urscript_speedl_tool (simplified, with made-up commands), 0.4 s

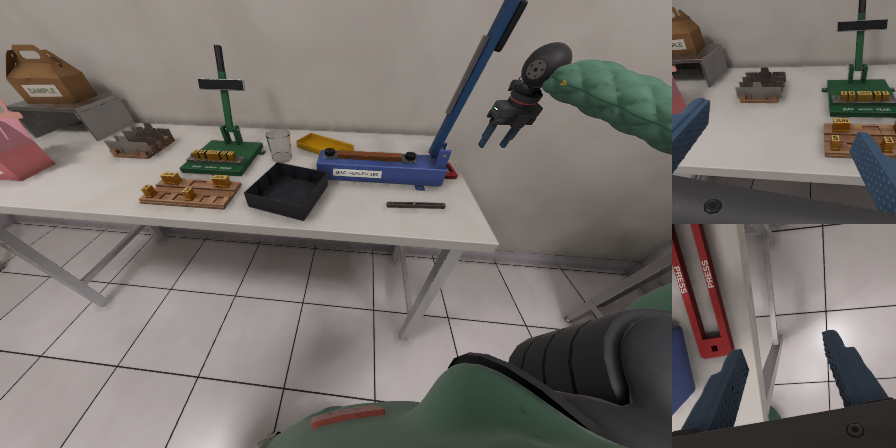R 492 309 677, -2 98 18, 100 1 3, 59. L -659 119 268, -4 18 98, 95 30 -1, 110. Base. Camera 427, 0 70 71, 100 0 0

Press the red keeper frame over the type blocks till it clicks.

right: speedl(in_tool([0.183, -0.053, 0.060, -0.03, -0.23, 0.09]), a=5)
right: rq_move(118)
left: speedl(in_tool([0.000, 0.000, 0.002, 0.00, 0.00, 0.00]), a=5)
left: rq_move(0)
set_base([0.000, 0.000, 0.000])
